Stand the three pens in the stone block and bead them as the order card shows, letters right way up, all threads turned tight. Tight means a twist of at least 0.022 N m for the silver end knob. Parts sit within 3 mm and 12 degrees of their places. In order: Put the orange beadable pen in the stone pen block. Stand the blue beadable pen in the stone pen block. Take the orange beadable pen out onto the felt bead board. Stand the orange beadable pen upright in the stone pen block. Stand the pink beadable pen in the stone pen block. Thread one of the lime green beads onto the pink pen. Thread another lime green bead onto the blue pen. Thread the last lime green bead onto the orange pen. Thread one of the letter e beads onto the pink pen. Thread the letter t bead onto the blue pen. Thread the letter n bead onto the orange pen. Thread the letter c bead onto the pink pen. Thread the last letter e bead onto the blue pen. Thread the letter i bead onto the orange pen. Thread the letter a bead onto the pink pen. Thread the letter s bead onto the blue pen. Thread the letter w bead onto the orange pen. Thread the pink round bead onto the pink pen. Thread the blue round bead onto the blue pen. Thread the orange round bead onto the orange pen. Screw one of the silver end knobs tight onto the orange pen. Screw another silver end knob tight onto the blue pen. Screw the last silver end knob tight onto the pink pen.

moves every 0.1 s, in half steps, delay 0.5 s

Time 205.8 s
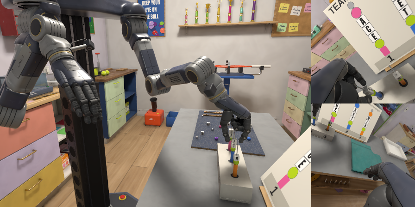C516 R451541372500600500576500435096t515488623i521606624m504606625r487607622l472604602e380548395 L558571390500600500402500520012t515472625i515434626m507456573r490460565l479461559e498541464

hold
L499490502
L499476502e510492498
L500458504
L503440511
L510434528
L522438557
L533458580
L539484595499502502500
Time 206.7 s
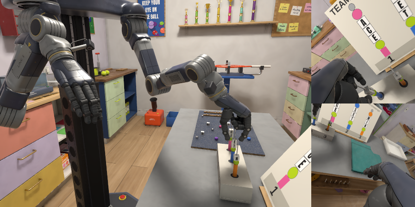C516 R451541372500600500576500435096t515488623i521606624m504606625r487607622l472604602e380548396 L558568389500600500402500520013t515473625i515434626m507456574r490460566l479461559e499540464

L540502600
L541508598500502500500
L539512597
L539516597500502500500
L539518597
